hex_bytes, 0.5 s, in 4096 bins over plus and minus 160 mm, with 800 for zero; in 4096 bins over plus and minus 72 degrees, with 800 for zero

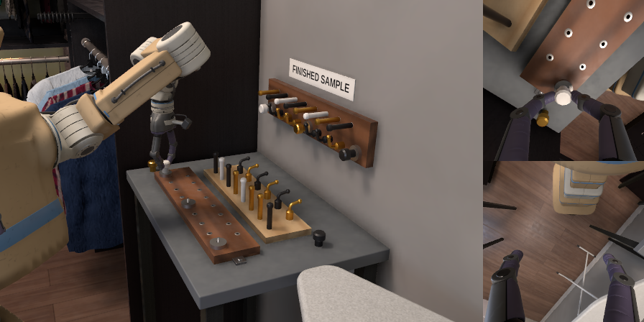R -361 318 514, 0 100 0, 59 0 81, 126, tips 0 -74 146, 0 74 147. L -206 505 1277, 0 100 0, -41 0 -91, 20, tips 0 18 145, 0 -18 146. Base. Camera 1423, 0 36 93, 100 -1 0

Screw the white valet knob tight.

8008008008008008000008008008008008008007FA8027FF800800800B1B8009A08938005D98D6800800800
